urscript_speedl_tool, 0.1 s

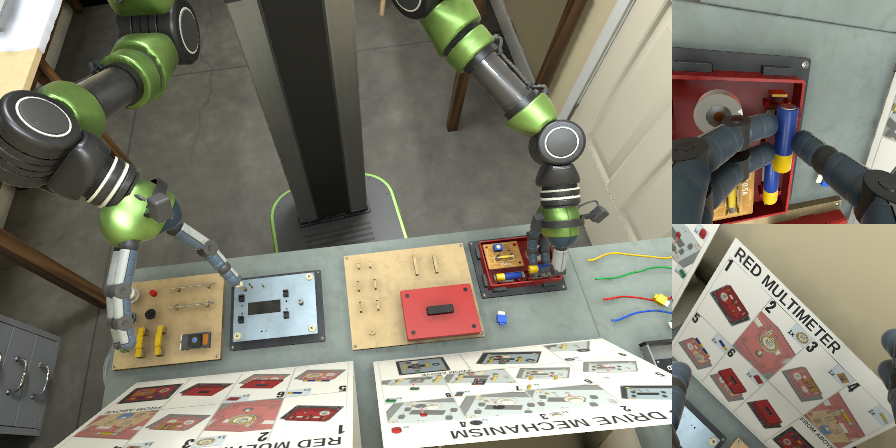R -233 488 166, 30 61 -74, -60 -48 -64, 126, tips 0 -75 146, 12 74 147, -12 74 147. L 315 795 323, 2 96 -29, 8 -29 -95, 9, tips 0 13 145, 12 -12 147, -12 -12 147. Base. Camera 845, -8 88 47, 100 10 0

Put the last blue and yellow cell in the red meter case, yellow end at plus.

speedl(in_tool([0.000, 0.000, 0.000, 0.00, 0.00, 0.00]), a=5) # right
rq_move(0) # right
set_thumb([0.000, 0.000, 0.000]) # right
set_index([0.000, 0.000, 0.000]) # right
set_middle([0.000, 0.000, 0.000]) # right
speedl(in_tool([-0.004, -0.008, 0.037, 0.03, 0.00, 0.00]), a=5) # left
rq_move(255) # left
set_thumb([0.000, 0.000, 0.000]) # left
set_index([0.000, 0.000, 0.000]) # left
set_middle([0.000, 0.000, 0.000]) # left
set_base([0.000, 0.000, 0.00])
